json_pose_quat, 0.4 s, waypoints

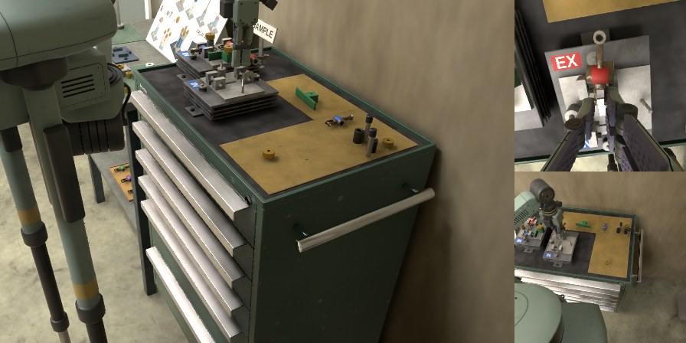R 620 27 115, -1 1 -100, -33 -94 0, 12. Base. Camera -111 -817 545, 57 60 -56, 74 -67 5
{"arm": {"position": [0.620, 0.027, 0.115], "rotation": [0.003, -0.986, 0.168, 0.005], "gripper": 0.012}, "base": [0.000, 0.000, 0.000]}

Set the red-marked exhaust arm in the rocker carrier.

{"arm": {"position": [0.598, 0.033, 0.107], "rotation": [0.001, -0.995, 0.097, 0.010], "gripper": 0.000}}
